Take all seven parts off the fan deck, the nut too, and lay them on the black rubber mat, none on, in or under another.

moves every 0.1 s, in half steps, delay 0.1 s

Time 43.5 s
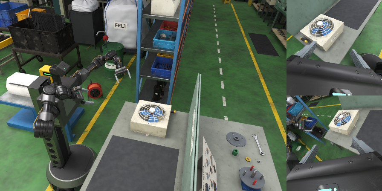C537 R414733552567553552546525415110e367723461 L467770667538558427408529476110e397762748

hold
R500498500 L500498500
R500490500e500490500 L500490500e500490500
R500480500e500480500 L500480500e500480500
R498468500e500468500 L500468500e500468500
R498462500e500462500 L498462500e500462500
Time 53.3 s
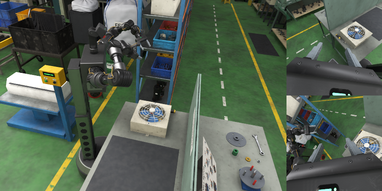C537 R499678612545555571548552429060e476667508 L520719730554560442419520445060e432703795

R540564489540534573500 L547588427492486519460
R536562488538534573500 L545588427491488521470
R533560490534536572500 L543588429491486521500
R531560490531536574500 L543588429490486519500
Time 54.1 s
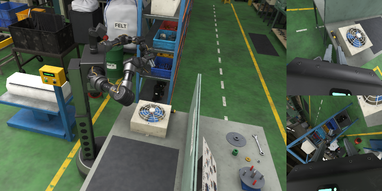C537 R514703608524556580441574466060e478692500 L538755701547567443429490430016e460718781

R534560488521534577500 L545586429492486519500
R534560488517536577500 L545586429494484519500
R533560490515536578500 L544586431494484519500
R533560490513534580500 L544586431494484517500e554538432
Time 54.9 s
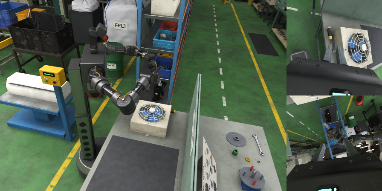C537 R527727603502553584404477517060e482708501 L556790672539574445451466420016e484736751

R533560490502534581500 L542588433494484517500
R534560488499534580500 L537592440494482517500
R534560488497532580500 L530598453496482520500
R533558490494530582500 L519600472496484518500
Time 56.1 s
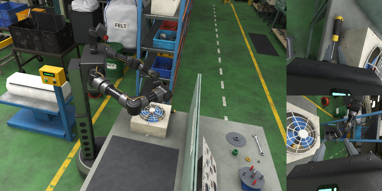C537 R541750599482547587491412546060e493718513 L564829657531579447479451415016e490751718

R500500500
hold
R500500500 L500504496
L499518488500498500500
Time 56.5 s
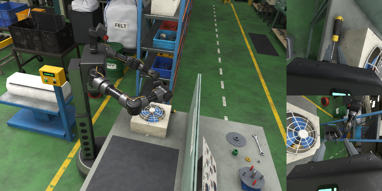C537 R541750599482547587491412546060e493718513 L565829657531579447479451415016e490751718

L499534476500496500500
L498546468
L498550468500496500500
L499544474
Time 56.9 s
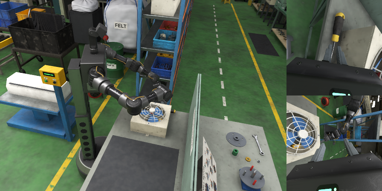C537 R541750599482547587491412546060e493718513 L564837652532579448481451415016e489754708

L500530482
L499514492
hold
hold
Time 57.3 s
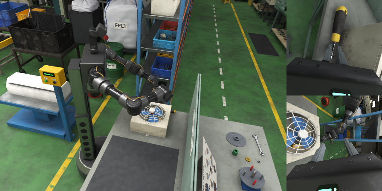C537 R541750599482547587491412546060e493718513 L564841649533579448482451415016e489755701

hold
L500500500502500500484
hold
hold
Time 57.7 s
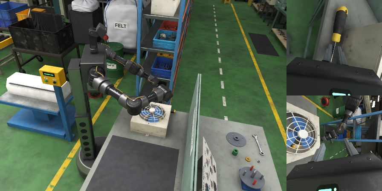C537 R541750599482547587491412546060e493718513 L564841649533579449482452414012e489755701

hold
hold
hold
hold
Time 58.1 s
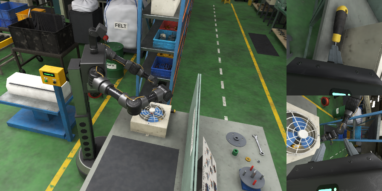C537 R541750599482547587491412546060e493718513 L564841649533579449482452414000e489755701

L500500500500500500516
hold
hold
hold
hold
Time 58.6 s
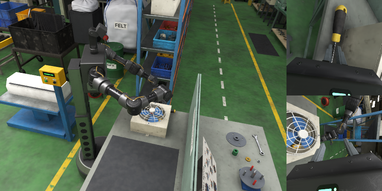C537 R541750599482547587491412546060e493718513 L564841649533579449482452414016e489755701

hold
hold
L498508496500502500500
L499514492
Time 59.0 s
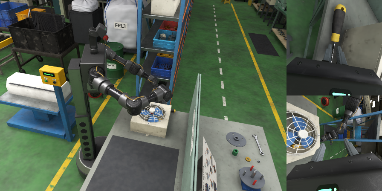C537 R541750599482547587491412546060e493718513 L564841649533579448482452414016e489755699

L501510492500502500500
hold
hold
hold
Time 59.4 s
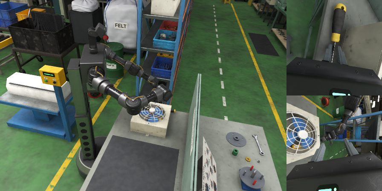C537 R540750599482547586490412546060e494718513 L564842649532580448481452414016e489754694

hold
L501508494498500500484
hold
hold
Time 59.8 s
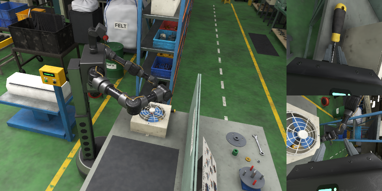C537 R540750599482547586491412546060e493718513 L564842649532579448481452414007e489754693

hold
hold
hold
hold
